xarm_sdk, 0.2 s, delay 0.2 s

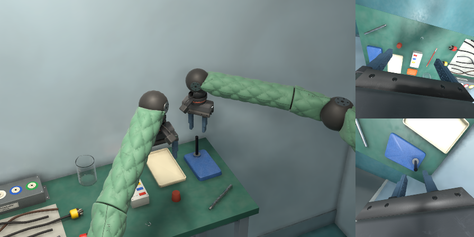R 931 184 157, 0 0 -100, 73 68 0, 41. L 683 438 275, 0 0 -100, 0 100 0, 110. Camera -559 854 1364, 76 -30 -58, -38 -92 -2
right.set_servo_cartesian([930.8, 184.0, 156.5, 180.0, 0.0, 133.1])
right.set_gripper_position(316)
left.set_servo_cartesian([682.8, 438.4, 274.7, -179.9, -0.1, -180.0])
left.set_gripper_position(850)

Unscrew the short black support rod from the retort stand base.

right.set_servo_cartesian([931.4, 188.4, 152.3, 180.0, 0.0, 133.1])
left.set_servo_cartesian([681.9, 438.2, 275.3, -180.0, -0.1, -180.0])
